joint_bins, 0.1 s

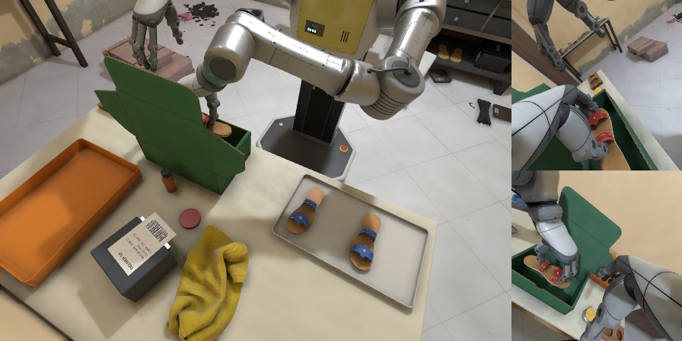R joints 67 73 -30 108 -106 94 -136, 585 -279 239, 0 0 -100, 100 0 0, 104, tips 9 -10 133, 25 112 135, 7 113 135, -11 113 131. L joints 83 20 -54 82 90 -71 -14, 644 -156 134, 0 1 -100, -3 100 1, 55, tips 13 -16 133, 25 -87 136, 7 -88 135, -12 -83 132. Torso joints 576. Base. Camera 1038 203 619, -52 -26 -81, -47 88 2

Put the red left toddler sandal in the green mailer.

128 128 128 128 128 128 128 255 128 128 128 128 128 128 128 128 128 128 128 128 129 127 128 126 128 128 126 98 128 128 128 128 128 128 128 128 128 128 128 128 128 128 128 128
